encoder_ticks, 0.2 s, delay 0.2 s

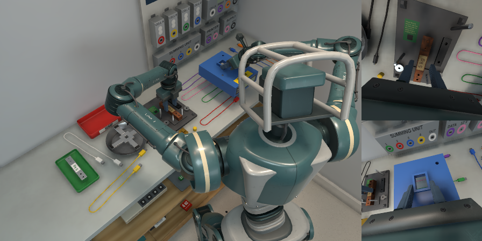R joints 115 34 -115 101 -105 42 49, 585 -73 180, 61 34 -71, 49 -87 1, 41. L joints 108 39 -119 91 -75 73 76, 504 214 66, 0 0 -100, 50 -87 0, 40. Torso joints 363. Base. Camera -384 357 1003, 64 -14 -76, -23 -97 -2
3351,2440,743,3200,851,2522,2606,41,3281,2491,691,3088,1191,2875,2918,40,363,0,0,2048

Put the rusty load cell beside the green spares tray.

3352,2440,744,3201,850,2523,2606,31,3248,2486,682,3081,1170,2844,2921,40,363,0,0,2048
